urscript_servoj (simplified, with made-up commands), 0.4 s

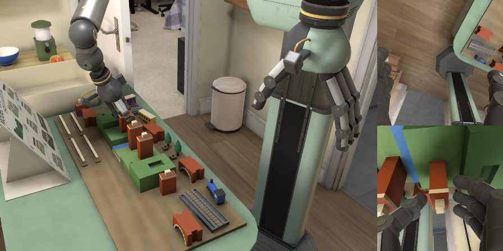R joints 88 57 -124 90 -69 16 -129, 382 -396 118, -38 11 -92, -34 -94 2, 34, tips 0 -27 145, 23 26 147, 0 25 146, -23 25 147. L joints 134 32 -132 95 -72 34 -126, 563 253 444, 0 0 -100, 0 -100 0, 126, tips 0 76 145, 23 -74 147, 0 -74 147, -23 -74 147. Torso joints 886. Base. Camera 1055 432 729, -66 -54 -53, -65 76 2
right: servoj([1.5345, 0.9943, -2.1729, 1.5745, -1.2053, 0.2845, -2.2505])
right: rq_move(186)
right: set_thumb([0.000, -0.027, 0.145])
right: set_index([0.023, 0.026, 0.147])
right: set_middle([0.000, 0.025, 0.146])
right: set_ring([-0.023, 0.025, 0.147])
left: servoj([2.3319, 0.5642, -2.2978, 1.6541, -1.2586, 0.5966, -2.1913])
left: rq_move(0)
left: set_thumb([0.000, 0.076, 0.145])
left: set_index([0.023, -0.074, 0.147])
left: set_middle([0.000, -0.074, 0.147])
left: set_ring([-0.023, -0.074, 0.147])
set_torso([0.886])
set_base([0.000, 0.000, 0.0000])

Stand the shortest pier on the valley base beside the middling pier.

right: servoj([1.6171, 1.0414, -2.1498, 1.6462, -1.2948, 0.2955, -2.2375])
right: set_ring([-0.023, 0.026, 0.147])
left: servoj([2.3310, 0.5633, -2.2981, 1.6528, -1.2583, 0.5968, -2.1919])
